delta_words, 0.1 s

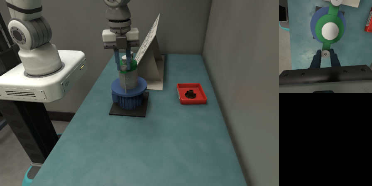R -64 276 562, 0 100 0, 99 0 12, 23. Base. Camera 491, -2 57 82, 100 3 0

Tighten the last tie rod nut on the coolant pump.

R near 1 cw 24 close 23 B500500500
